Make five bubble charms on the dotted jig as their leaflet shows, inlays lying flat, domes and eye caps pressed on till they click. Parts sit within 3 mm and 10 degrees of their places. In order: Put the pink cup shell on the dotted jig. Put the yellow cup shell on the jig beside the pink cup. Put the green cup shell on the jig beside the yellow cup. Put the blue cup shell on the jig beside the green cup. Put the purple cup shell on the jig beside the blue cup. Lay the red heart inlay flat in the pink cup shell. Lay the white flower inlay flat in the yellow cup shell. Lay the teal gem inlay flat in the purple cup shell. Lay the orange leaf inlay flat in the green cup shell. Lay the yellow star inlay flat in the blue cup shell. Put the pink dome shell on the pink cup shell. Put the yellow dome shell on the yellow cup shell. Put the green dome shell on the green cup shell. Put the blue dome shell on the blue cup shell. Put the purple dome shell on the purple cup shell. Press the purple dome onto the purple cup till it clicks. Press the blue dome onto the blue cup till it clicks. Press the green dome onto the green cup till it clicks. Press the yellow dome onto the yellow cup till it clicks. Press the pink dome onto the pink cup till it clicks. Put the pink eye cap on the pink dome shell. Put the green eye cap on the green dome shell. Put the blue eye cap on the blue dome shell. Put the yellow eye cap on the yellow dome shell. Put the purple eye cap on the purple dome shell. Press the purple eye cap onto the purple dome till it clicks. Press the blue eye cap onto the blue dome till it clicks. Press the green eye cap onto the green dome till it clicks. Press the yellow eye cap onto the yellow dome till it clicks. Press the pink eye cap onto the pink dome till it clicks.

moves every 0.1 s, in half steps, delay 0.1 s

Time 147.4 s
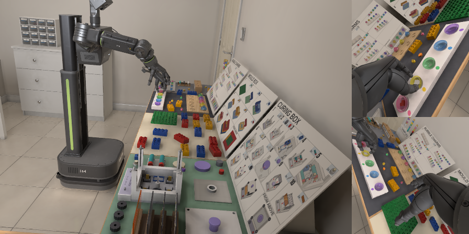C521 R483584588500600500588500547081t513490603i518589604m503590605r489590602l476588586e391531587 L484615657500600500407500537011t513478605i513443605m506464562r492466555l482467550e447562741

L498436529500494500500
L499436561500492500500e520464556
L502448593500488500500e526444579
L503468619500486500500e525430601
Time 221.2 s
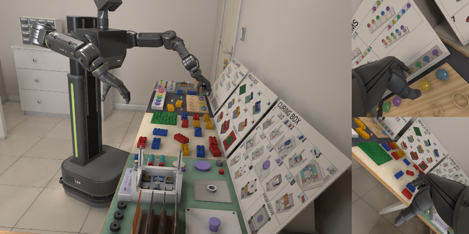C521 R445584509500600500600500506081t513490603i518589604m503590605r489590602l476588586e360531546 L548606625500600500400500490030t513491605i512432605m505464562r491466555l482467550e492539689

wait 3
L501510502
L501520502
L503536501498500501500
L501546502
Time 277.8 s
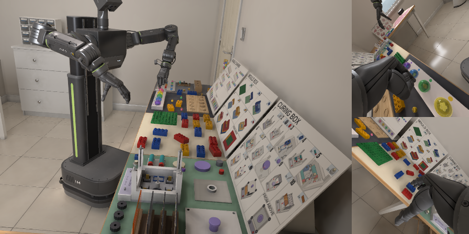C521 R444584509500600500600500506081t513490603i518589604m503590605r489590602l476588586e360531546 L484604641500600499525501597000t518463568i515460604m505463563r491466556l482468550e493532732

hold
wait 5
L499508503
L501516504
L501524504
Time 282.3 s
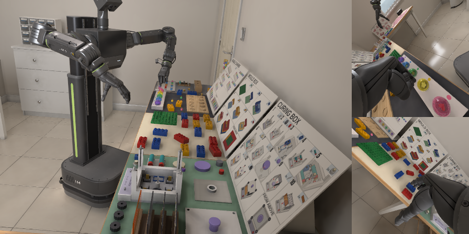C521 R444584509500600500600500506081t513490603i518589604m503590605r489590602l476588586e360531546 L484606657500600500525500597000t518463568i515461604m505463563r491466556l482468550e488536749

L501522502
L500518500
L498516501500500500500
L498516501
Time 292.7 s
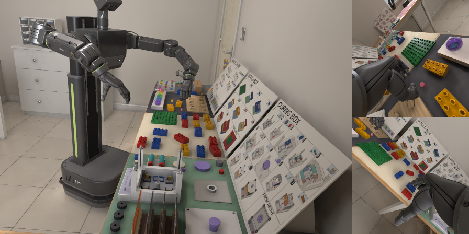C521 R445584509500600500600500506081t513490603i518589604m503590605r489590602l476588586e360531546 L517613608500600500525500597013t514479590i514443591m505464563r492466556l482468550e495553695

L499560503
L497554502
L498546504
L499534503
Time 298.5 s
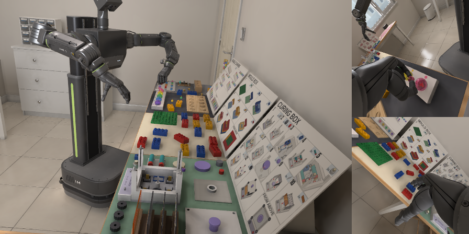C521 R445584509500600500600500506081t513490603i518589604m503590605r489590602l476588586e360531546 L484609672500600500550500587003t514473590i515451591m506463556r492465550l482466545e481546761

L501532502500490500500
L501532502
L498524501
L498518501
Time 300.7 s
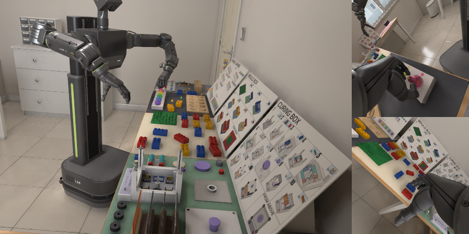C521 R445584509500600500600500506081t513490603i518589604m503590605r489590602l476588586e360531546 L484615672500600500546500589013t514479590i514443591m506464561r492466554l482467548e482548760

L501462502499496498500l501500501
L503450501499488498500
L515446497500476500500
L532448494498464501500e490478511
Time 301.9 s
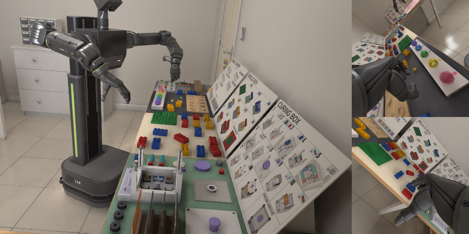C521 R445584509500600500600500506081t513490603i518589604m503590605r489590602l476588586e360531546 L502602668500600500497500600012t514478590i514443591m506464563r492466555l482467550e481543760

L571514485499448498500
L562524486499452498500
L547528488499460498500
L530534495499470498500
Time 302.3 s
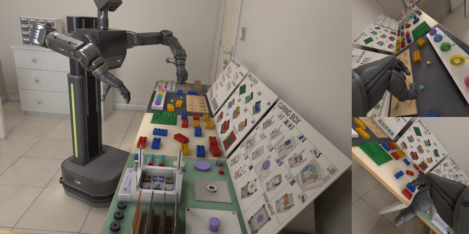C521 R445584509500600500600500506081t513490603i518589604m503590605r489590602l476588586e360531546 L514604665500600500470500596012t514478590i514443591m506464563r492466555l482467550e484542756

L515532497499480498500
L506528501
L501522502
hold
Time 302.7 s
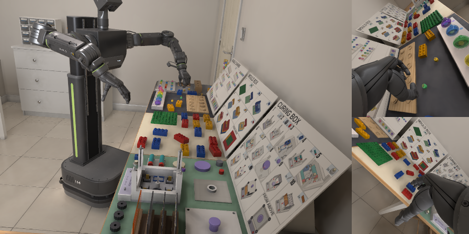C521 R445584509500600500600500506081t513490603i518589604m503590605r489590602l476588586e360531546 L518609664500600500458500591012t514478590i514443591m506464563r492466555l482467550e486543754

hold
hold
hold
hold
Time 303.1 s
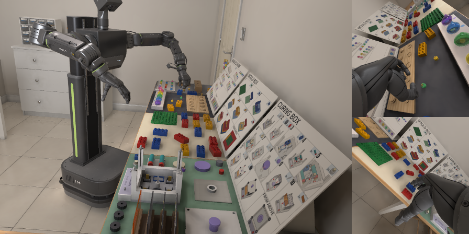C521 R445584509500600500600500506081t513490603i518589604m503590605r489590602l476588586e360531546 L518611664500600500457501590012t514478590i514443591m506464563r492466555l482467550e486544753

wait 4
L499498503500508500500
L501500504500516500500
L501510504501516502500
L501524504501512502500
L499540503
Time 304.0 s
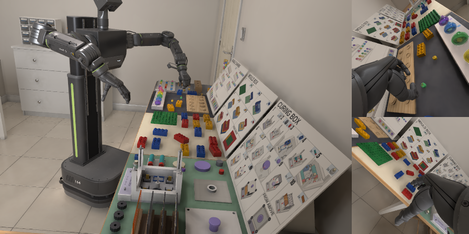C521 R445584509500600500600500506081t513490603i518589604m503590605r489590602l476588586e360531546 L518611664500600500462500593012t514478590i514443591m506464563r492466555l482467550e486544753

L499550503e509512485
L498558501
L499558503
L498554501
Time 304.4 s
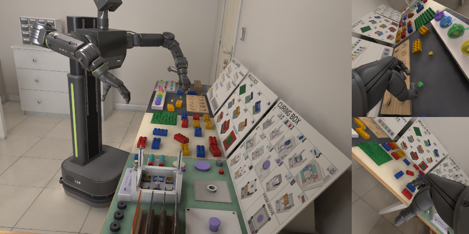C521 R445584509500600500600500506081t513490603i518589604m503590605r489590602l476588586e360531546 L518618664499600500465500594012t514478590i514443591m506464563r492466555l482467550e487546751

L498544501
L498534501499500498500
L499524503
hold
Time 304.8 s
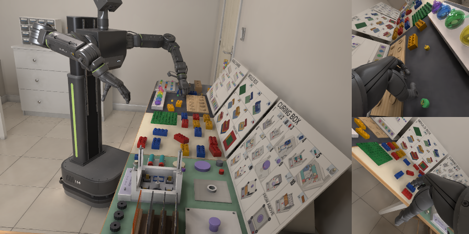C521 R445584509500600500600500506081t513490603i518589604m503590605r489590602l476588586e360531546 L518625664499600500465500593012t514478590i514443591m506464563r492466555l482467550e488549750

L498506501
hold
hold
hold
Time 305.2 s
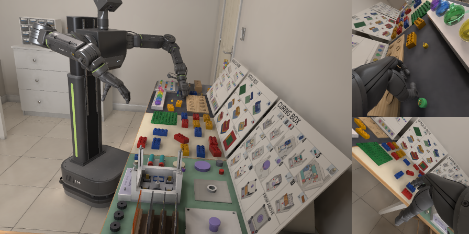C521 R445584509500600500600500506081t513490603i518589604m503590605r489590602l476588586e360531546 L518627664500600500465500594012t514478590i514443591m506464563r492466555l482467550e489549749

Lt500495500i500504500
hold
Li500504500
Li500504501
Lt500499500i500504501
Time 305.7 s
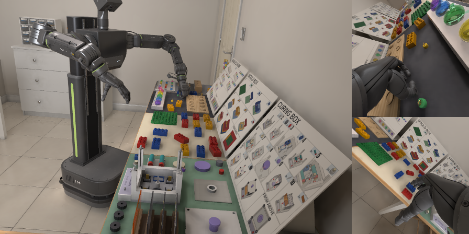C521 R445584509500600500600500506081t513490603i518589604m503590605r489590602l476588586e360531546 L518627664500600500465500594006t514474590i515447591m506464563r492466555l482467550e489549749

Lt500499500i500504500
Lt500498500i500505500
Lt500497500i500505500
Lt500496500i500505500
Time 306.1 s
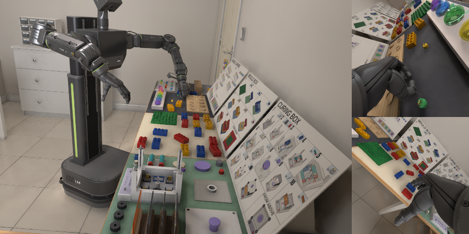C521 R445584509500600500600500506081t513490603i518589604m503590605r489590602l476588586e360531546 L518627664500600500465500594001t514472591i515453591m506464563r492466555l482467550e489549749

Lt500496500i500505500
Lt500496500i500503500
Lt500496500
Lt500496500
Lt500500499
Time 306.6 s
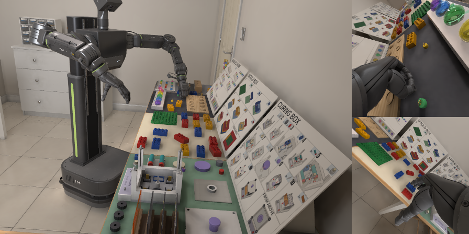C521 R445584509500600500600500506081t513490603i518589604m503590605r489590602l476588586e360531546 L518627664500600500465500594000t514467591i516457592m506464563r492466555l482467550e489549749

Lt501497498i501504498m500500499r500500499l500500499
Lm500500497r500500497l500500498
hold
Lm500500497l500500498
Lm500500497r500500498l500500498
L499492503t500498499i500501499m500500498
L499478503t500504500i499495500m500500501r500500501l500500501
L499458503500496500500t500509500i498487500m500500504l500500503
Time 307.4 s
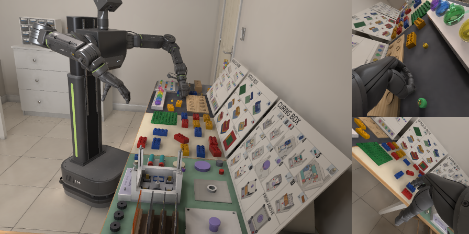C521 R445584509500600500600500506081t513490603i518589604m503590605r489590602l476588586e360531546 L518627664500600500465500594000t514467590i516458591m506464558r492466551l482467546e489549749

L497438502500488500500t500511501i498486500m500500504
L494420509500478500500r500500502
L490404521500466500500t500504500l500500501e476468540
L483410540500458500500r500500502e466472553
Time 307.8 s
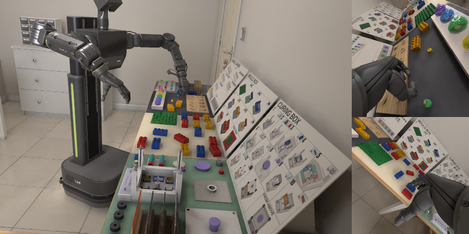C521 R445584509500600500600500506081t513490603i518589604m503590605r489590602l476588586e360531546 L518619665500600500460500592010t514477591i514444591m506464562r492466553l482467549e487547752

L474434560500454500500e458484561
L470466565500460500500
L474492555500470500500
L483510537500482500500
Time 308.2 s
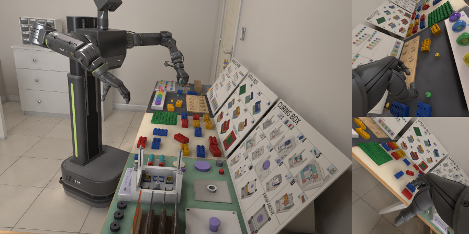C521 R444584509500600500600500506081t513490603i518589604m503590605r489590602l476588586e360531546 L515608672500600500441500581012t514478591i514443591m506464562r492466555l482467550e481544760

L491516520
L497516509
hold
hold
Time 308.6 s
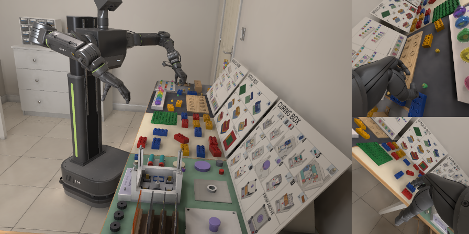C521 R445584509500600500600500506081t513490603i518589604m503590605r489590602l476588586e360530546 L513610676500600500435500576012t514478591i514443591m506464562r492466555l482467550e479545764

hold
hold
L498500501
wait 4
L497512502
L497524502
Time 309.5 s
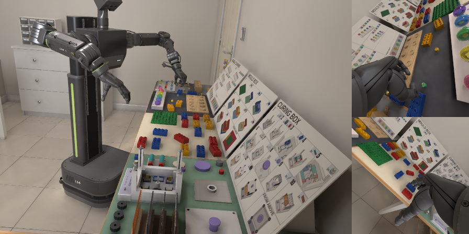C521 R445584509500600500600500506081t513490603i518589604m503590605r489590602l476588586e360530546 L513611676500600500435500576012t514478591i514443591m506464562r492466555l482467550e479546764

L497540502
L497552502
L497558502
L497560502
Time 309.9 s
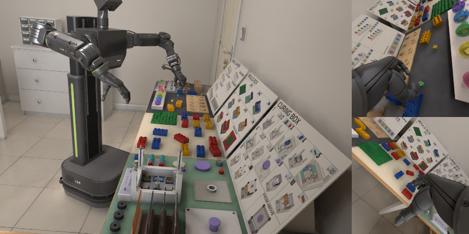C521 R445584509500600500600500506081t513490603i518589604m503590605r489590602l476588586e360530546 L513615676500600500435500576012t514478591i514443591m506464562r492466555l482467550e479547763

L498554501
L498544501
L499532503
L498524501
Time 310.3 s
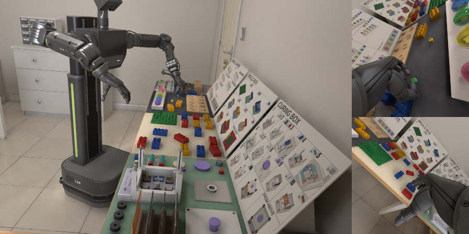C521 R445584509500600500600500506081t513490603i518589604m503590605r489590602l476588586e360530546 L512624676500600500435500576012t514478591i514443591m506464562r492466555l482467550e481550761

hold
hold
hold
hold
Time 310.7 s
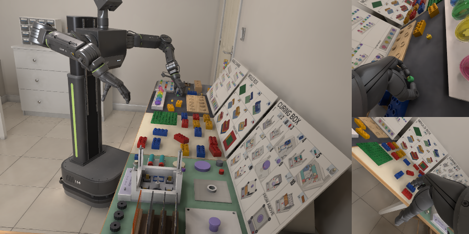C521 R445584509500600500600500506081t513490603i518589604m503590605r489590602l476588586e360530546 L512627676500600500435500576012t514478590i514443591m506464562r492466555l482467550e481552761

L499500503t500495500i500504501
hold
Li500504501
Li500505500
Lt500499500i500505500
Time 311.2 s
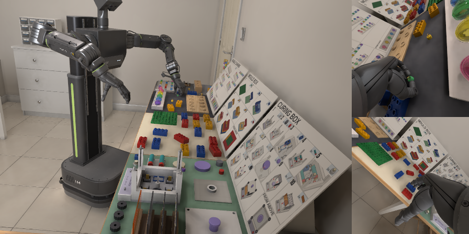C521 R444584509500600500600500506081t513490603i518589604m503590605r489590602l476588586e360530546 L512627676500600500435500576006t514474591i515447592m506464562r492466555l482467550e481552761

Lt500499500i500505500
Lt500501500i500500501
Lt500499499i500502499r500500499
Lt501498498m500500497r500500498l501500498
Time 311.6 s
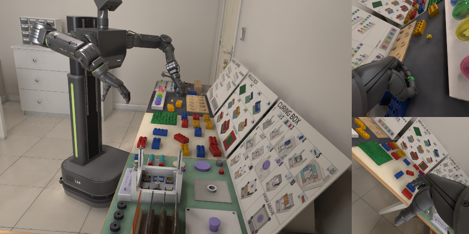C521 R445584509500600500600500506081t513490603i518589604m503590605r489590602l476588586e360530546 L512627676500600500435500576004t514474591i515450592m506464562r492466555l482467550e481552761

Lt501496498i501504498r500500497
Li501503499
Lm500500497r500500498l500500498
Lr500500498
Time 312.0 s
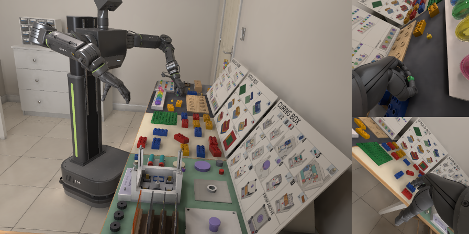C521 R445584509500600500600500506081t513490603i518589604m503590605r489590602l476588586e360530546 L512627676500600500435500576003t515473590i516451591m506464559r492466553l482467548e481552761

Li500503499l500500498
Lm500499498r500499498l500499499
hold
hold
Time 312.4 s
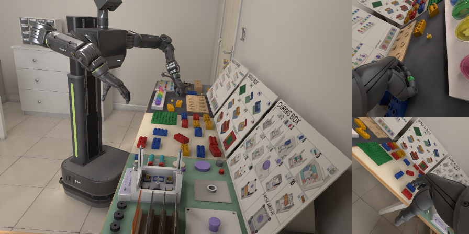C521 R445584509500600500600500506081t513490603i518589604m503590605r489590602l476588586e360530546 L512627676500600500435500576003t515473590i515451591m506463556r492466550l482466546e481552761

hold
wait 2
L499488503
L498472501500498500500
L497444499500494500500
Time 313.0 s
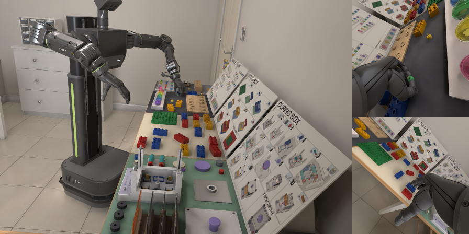C521 R445584509500600500600500506081t513490603i518589604m503590605r489590602l476588586e360530546 L512627676500600500435500576003t515473590i515451591m506462555r492465550l482466546e481552761

Re504500499 L495420496500488500500e494470509
L483400485500480500500e498464504
L469392467500474500500
L450402445500468500500
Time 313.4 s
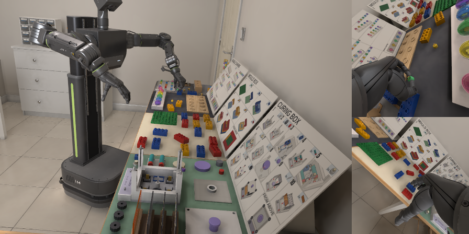C521 R445584509500600500600500506081t513490603i518589604m503590605r489590602l476588586e360531546 L511615675500600500430500572003t515473590i515451591m506462555r492465550l482466546e480548762

L434420424500466500500
L421446408500466500500
L413468399500466500500e569472364
L409486392500466500500t500498500l500500499e568458337
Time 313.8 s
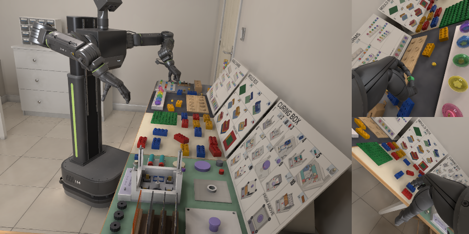C521 R445584509500600500600500506081t513490603i518589604m503590605r489590602l476588586e360531546 L502603664500600500419500558003t515473590i515451591m506462555r492465550l482466546e485543754

L407498394498468501500e554442315
L416508404500470500500e536434317
L429516420500474500500e516438330
L451522446500480500500e503456372
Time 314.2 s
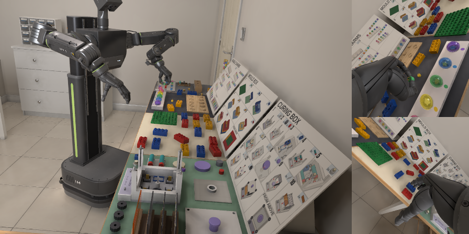C521 R445584509500600500600500506081t513490603i518589604m503590605r489590602l476588586e360531546 L489603648500600500410500544004t515473590i515451591m506462555r492465550l482466545e495536729

L470528469e498474416
L485528488e496486450
L493524497e496492469
Le498494482
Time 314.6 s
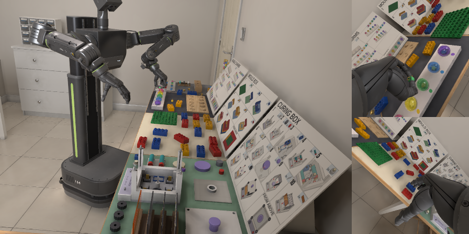C521 R445584509500600500600500506081t513490603i518589604m503590605r489590602l476588586e360531546 L484607642500600500407500538004t515473590i515451591m506462555r492465550l482466545e495531712

hold
hold
hold
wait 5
L501512502499498498500e498496487
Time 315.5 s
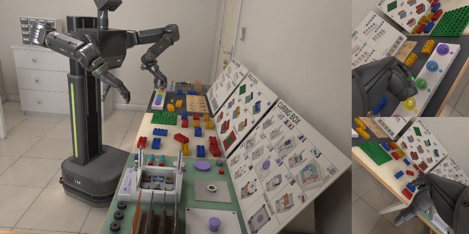C521 R445584509500600500600500506081t513490603i518589604m503590605r489590602l476588586e360530546 L484608642500600500407500538004t515473590i515451591m506462555r492465550l482466545e495530710

L502524503e497494481
L502532503e497498478
L502532503e499506479
L499526503500498500500
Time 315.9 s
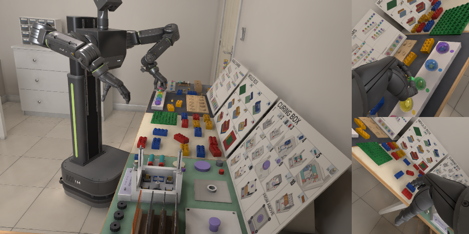C521 R444584509500600500600500506081t513490603i518589604m503590605r489590602l476588586e360531546 L484612642500600500407500537004t515473590i515451591m506462555r492465550l482466545e494529708

L499520503
hold
hold
hold
